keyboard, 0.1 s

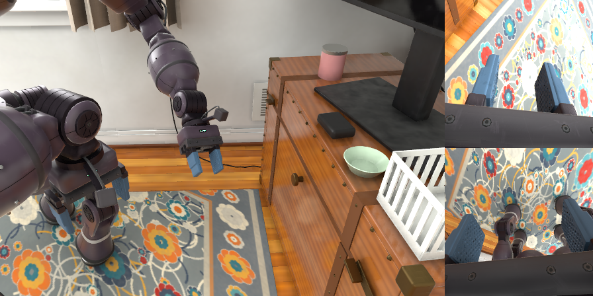R -216 425 429, 0 100 0, -68 0 -73, 94. L -34 526 655, 27 58 -77, -86 -21 -46, 45. Camera 1027, 0 58 82, 100 0 0

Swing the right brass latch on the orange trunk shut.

L> d15 f6 s21 k4 q2 j2
